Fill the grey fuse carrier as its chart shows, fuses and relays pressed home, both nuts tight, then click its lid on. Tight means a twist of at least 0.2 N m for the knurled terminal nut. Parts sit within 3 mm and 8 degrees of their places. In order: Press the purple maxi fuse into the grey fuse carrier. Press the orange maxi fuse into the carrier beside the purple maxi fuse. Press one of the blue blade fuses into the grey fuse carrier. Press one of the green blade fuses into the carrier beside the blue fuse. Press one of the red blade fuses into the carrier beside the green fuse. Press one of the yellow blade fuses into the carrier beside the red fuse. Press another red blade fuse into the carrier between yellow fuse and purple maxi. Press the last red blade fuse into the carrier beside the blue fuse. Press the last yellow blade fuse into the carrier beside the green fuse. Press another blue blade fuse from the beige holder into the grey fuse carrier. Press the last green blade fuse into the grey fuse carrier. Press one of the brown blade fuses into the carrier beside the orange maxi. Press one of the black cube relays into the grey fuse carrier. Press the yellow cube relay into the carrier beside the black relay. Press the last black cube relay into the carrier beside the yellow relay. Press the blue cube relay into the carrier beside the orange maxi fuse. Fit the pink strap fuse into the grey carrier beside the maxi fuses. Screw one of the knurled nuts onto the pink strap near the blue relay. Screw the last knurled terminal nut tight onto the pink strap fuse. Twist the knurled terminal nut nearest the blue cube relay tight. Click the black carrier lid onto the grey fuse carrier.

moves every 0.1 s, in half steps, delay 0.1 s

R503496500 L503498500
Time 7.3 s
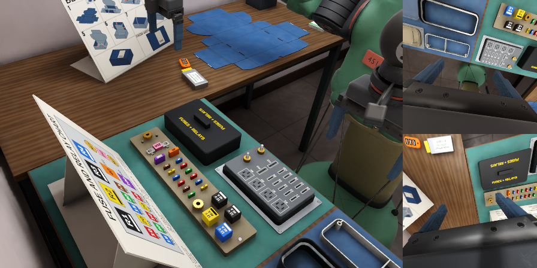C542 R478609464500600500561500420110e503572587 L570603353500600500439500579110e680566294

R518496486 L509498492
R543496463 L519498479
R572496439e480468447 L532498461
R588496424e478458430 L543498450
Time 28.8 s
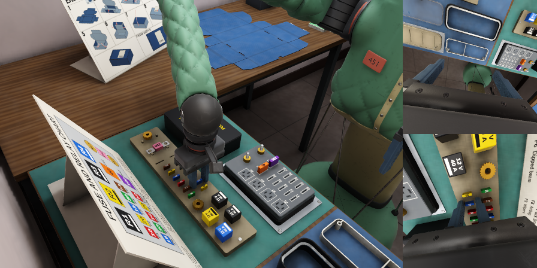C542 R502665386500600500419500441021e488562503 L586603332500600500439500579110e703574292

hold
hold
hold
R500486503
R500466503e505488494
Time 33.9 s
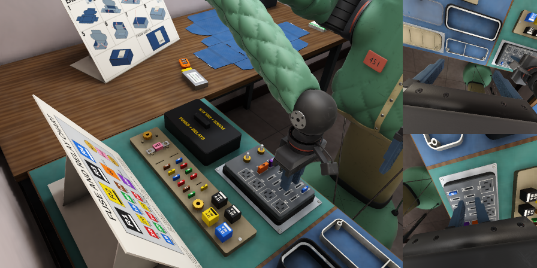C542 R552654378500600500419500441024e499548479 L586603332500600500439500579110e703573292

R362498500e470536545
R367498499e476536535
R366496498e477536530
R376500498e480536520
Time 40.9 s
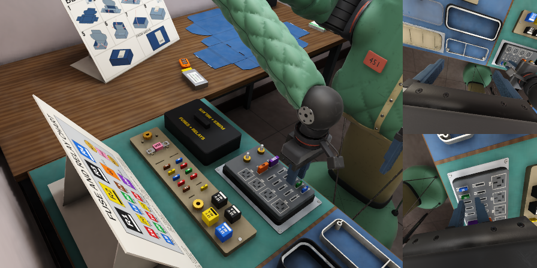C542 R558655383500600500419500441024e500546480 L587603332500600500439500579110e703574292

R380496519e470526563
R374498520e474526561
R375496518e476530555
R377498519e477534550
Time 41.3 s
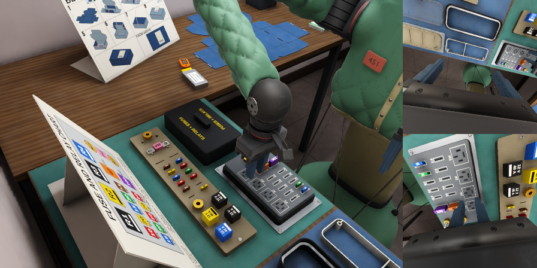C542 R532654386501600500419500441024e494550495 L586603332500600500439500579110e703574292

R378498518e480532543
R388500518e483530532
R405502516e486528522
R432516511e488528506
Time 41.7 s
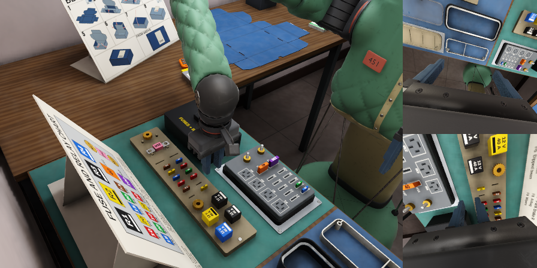C542 R507655390501600500419501441024e490556507 L586603332500600500439500579110e703574292

R456532509
R479538504
R493536502
R502526501
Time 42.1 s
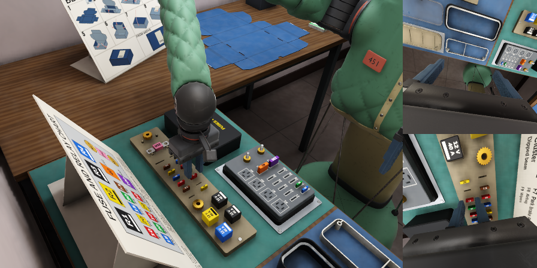C542 R498662391500600500419500441024e488560509 L586603332500600500439500579110e703574292

R503512502
hold
R500498503
hold
hold
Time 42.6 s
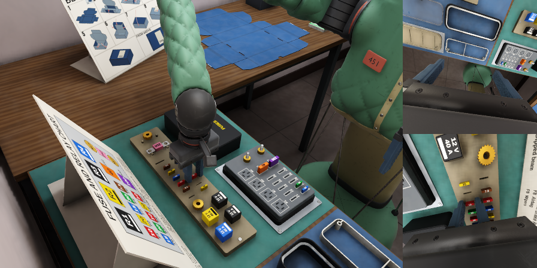C542 R499665391500600500419500441024e487562508 L586603332500600500439500579110e703574292

R500498503500500500486
hold
hold
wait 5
R500484503
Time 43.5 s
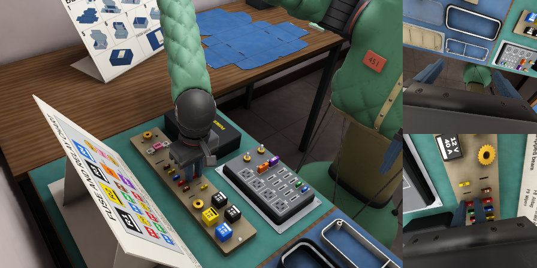C542 R499665391500600500419500441018e487562508 L586603332500600500439500579110e703574292

R500460503
R519446502e509478494
R550448498
R582464495
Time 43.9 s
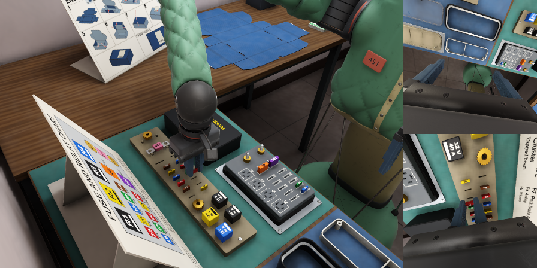C542 R500658391500600500419500441018e488559509 L586603332500600500439500579110e703574292

R606482493
R619494493e513482450
R622496492e518478441
R622496492e517482438
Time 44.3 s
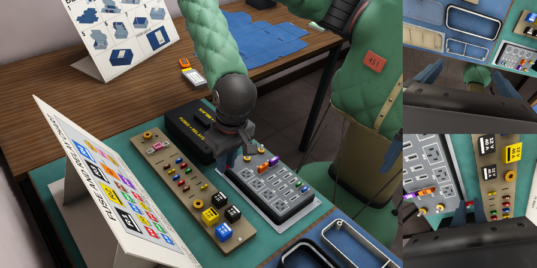C542 R521654389500600500419500441018e491553503 L586603332500600500439500579110e703574292

R622498492e518488433
R613500493e519490432
R602506495e520494435
R579508495
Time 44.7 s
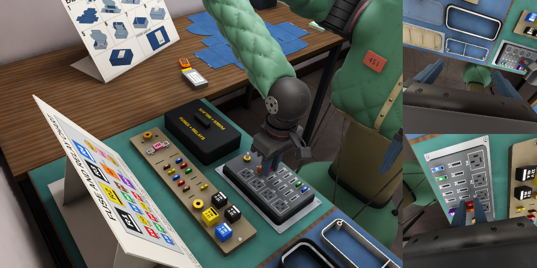C542 R547654387500600501419500441018e496547490 L586603332500600500439500579110e703574292

R555512497
R530512500
R513510503
R502504504
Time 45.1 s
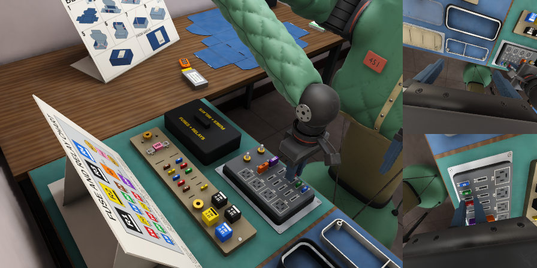C542 R560657386500600500419500441018e499547482 L586603332500600500439500579110e703574292

hold
hold
hold
R499500502
R499504502
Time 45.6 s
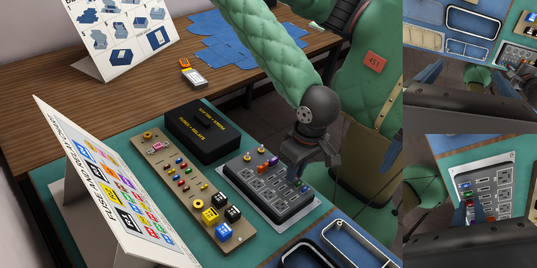C542 R560657386500600500419500441018e499547482 L586603332500600500439500579110e703574292

R500512503
R500518503
R500524503
R500534503
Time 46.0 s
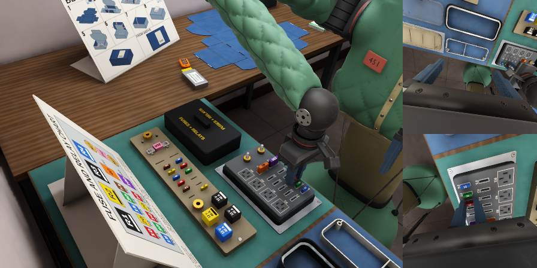C542 R560659386500600500419500441018e499548481 L586603332500600500439500579110e703574292

R500534503
hold
R500522503
R500512503e500508490
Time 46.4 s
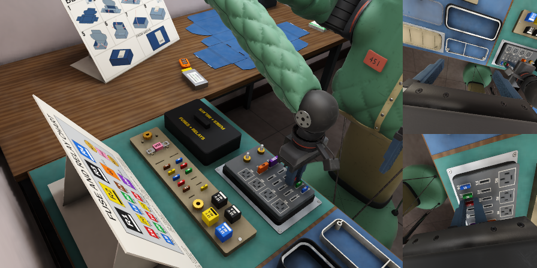C542 R560660386500600500419500441018e498549480 L587603332500600500439500579110e702574292

R500504503
R500498503
hold
hold
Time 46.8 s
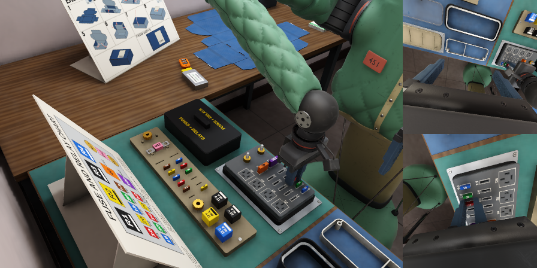C542 R560660386500600500419500441018e499548480 L586603332500600500439500579110e703574292

R500496503500500500510
R500496503500500500506
hold
hold
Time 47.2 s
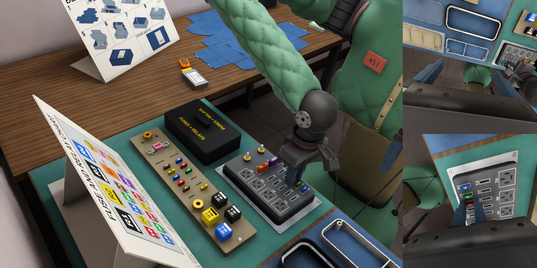C542 R560660386500600500419500441020e499548480 L586603332500600500439500579110e703574292

hold
hold
R500490503
R500474503
R484468501
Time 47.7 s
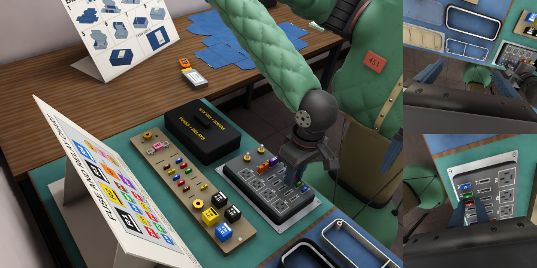C542 R560660386500600500419500441024e499548481 L586603332500600500439500579110e703574292

R457472500
R427482497e483514532
R405492496e479522534
R396498494e477528533
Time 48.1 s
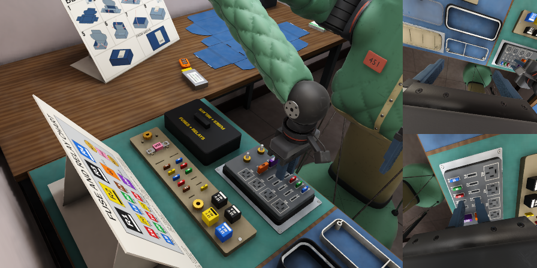C542 R551654385500600500419500441024e497547487 L586603332500600500439500579110e703574292

R394498494e479532527
R395498496e481530525
R392498496e483530522
R402498496e485530513
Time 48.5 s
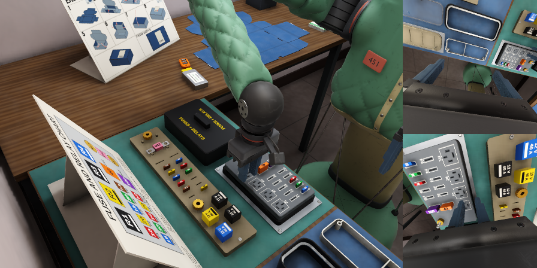C542 R528654383500600501419501441024e493552496 L586603332500600500439500579110e703574292

R411500495e487528507
R430510497
R453526499
R472534501
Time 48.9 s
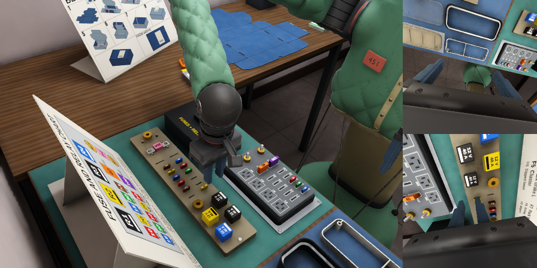C542 R509655382500600501419501441024e490557500 L586603332500600500439500579110e703574292

R489536502
R499532502
R502518501
R503506502
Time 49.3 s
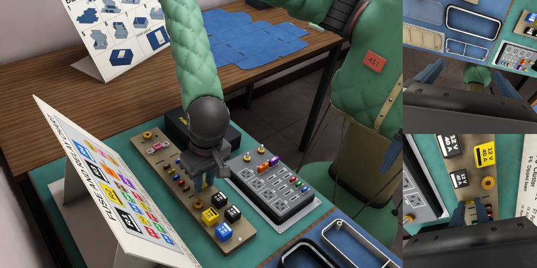C542 R505663382500600501419500441024e489561499 L586603332500600500439500579110e703574292

R502500504
hold
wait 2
R502498501500500500486
hold
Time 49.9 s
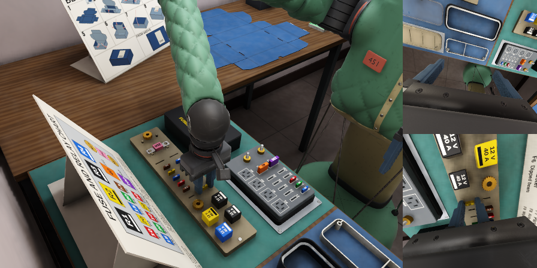C542 R505664382500600500419500441024e488562498 L586603332500600500439500579110e703574292

R500498503
hold
hold
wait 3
R500484503
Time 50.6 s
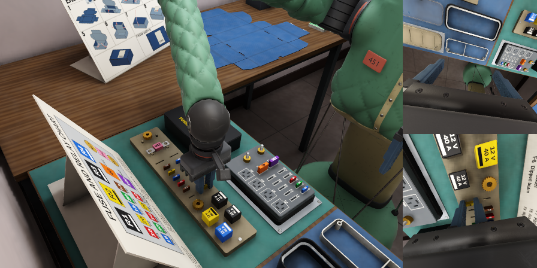C542 R505665382500600501419500441018e488562498 L586603332500600500439500579110e703574292

R500462503e505488496
R519446505e508476499
R553446510e511474496
R589462515e511474488
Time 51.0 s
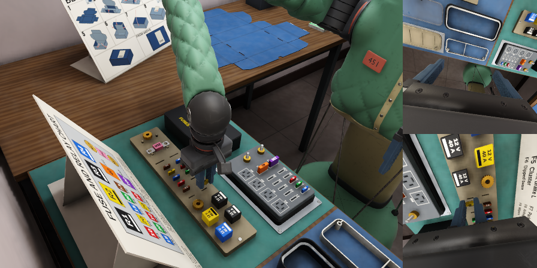C542 R507658382500600500419500441018e490558500 L586603332500600500439500579110e703574292

R614482519e513478477
R625494520e514480468
R630498521e516484459
R624500522e516486457
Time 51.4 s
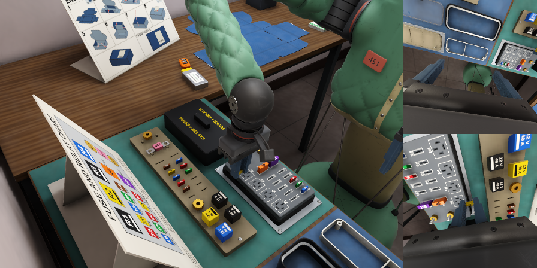C542 R529654386499600500419500441018e493551497 L587603332500600500439500579110e703574292

R608504520e514490455
R585510514e512496458
R560512510
R532512507
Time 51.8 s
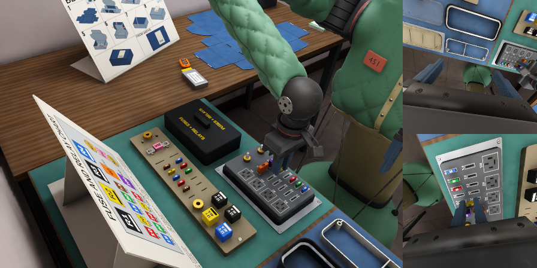C542 R553655389500600500419500441018e497546489 L586603332500600500439500579110e703574292

R514510505
R503506502
hold
hold
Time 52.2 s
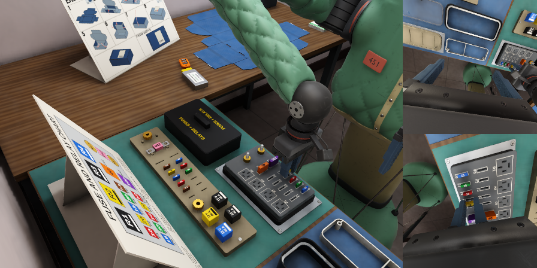C542 R557658390500600501419500441018e498547486 L586603332500600500439500579110e703574292

hold
R500500503
R500504503
R500510503
R500516503
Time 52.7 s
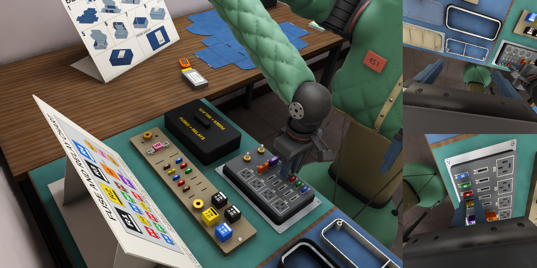C542 R557658390500600500419500441018e497547486 L586603332500600500439500579110e703574292

R500526503
R500534503
R500536503
R500536503
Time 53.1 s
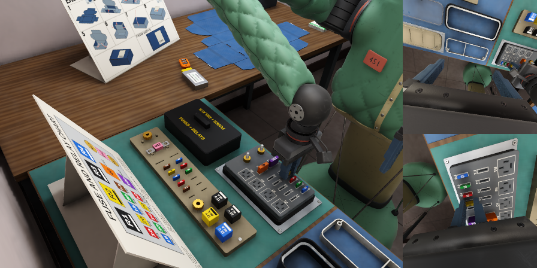C542 R557659390499600500419500441018e497548485 L587603332500600500439500579110e703574292

R500524503
R500512503
R500504503e499504494
R500498503
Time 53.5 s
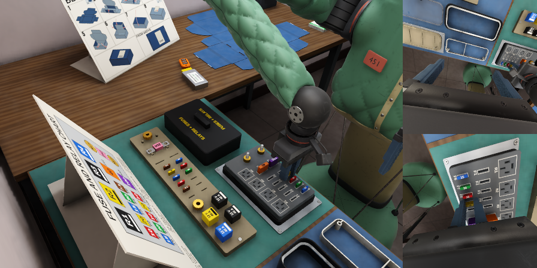C542 R557660390500600501419500441018e497549485 L586603332500600500439500579110e702574292

R500496503
hold
hold
hold
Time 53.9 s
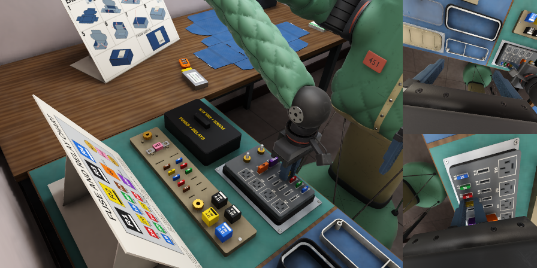C542 R557660390500600501419500441018e498548485 L586603332500600500439500579110e703574292

R500496503498500499510
R500496503500500500506
R500496503500500500500
hold
hold
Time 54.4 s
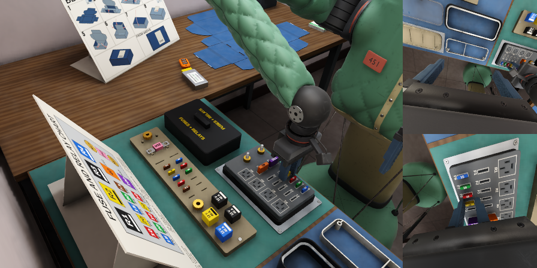C542 R557660390500600500419500441024e497548485 L586603332500600500439500579110e703574292

hold
R500496503
R500482503
R495468504
R467468507
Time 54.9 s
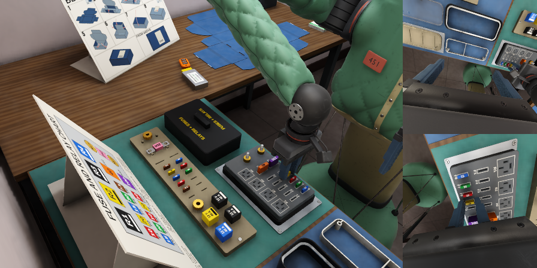C542 R557658390500600500419500441024e497548486 L586603332500600500439500579110e703574292

R433478512
R398488518e477520560
R380494522e476526565
R370496522e476532565
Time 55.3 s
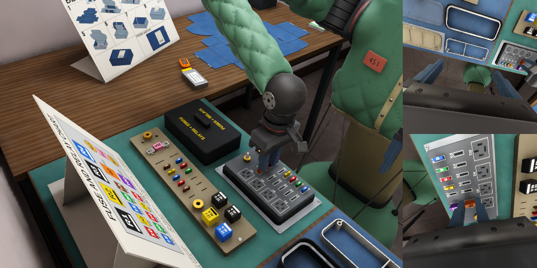C542 R540654392500600500419500441024e495548496 L586603332500600500439500579110e703574292

R373498521e478536556
R373498521e481532551
R377500522e484532541
R389500521e487530530
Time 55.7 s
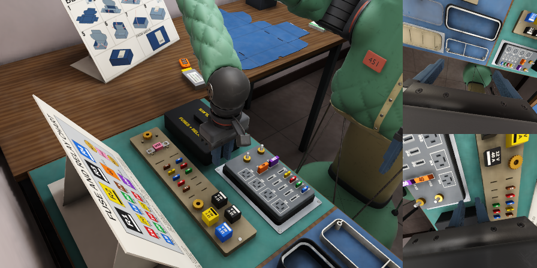C542 R513654396500600500419501441024e490554512 L586603332500600500439500579110e703574292

R401504518e489528522
R430518512e489528504
R457532510e489528494
R481538505
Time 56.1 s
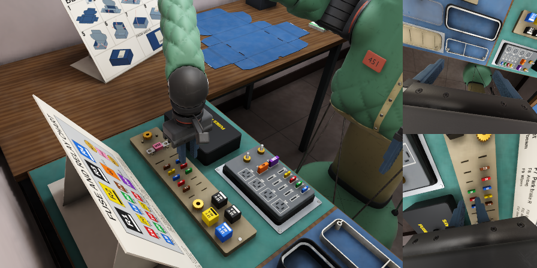C542 R494657400500600500419501441024e488559519 L586603332500600500439500579110e703574292

R496534502
R500522500
R500512503
R500504503
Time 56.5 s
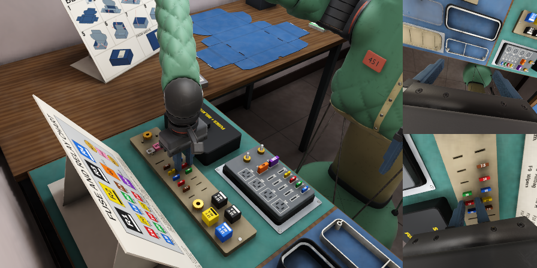C542 R492664400500600500419500441024e487563518 L586603332500600500439500579110e703574292

hold
hold
R502498501500500500486
hold
hold
